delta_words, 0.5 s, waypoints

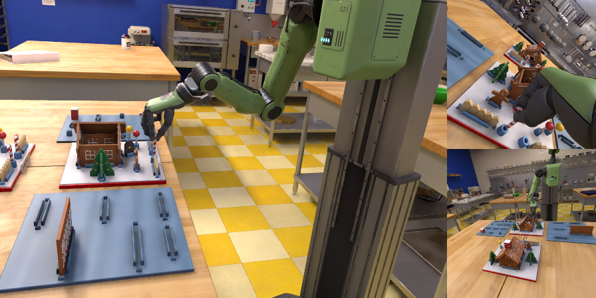R -172 369 1010, -21 98 2, -95 -20 -23, 0, tips 15 36 125, 23 51 126, 6 51 126, -11 43 56. Base. Camera 471, 3 36 93, 100 -8 0

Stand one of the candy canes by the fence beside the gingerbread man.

R left 1 down 22 away 1 tipnear 1 ccw 1 tipleft 1t505513496i500496498m500496498r500500500 B500500499
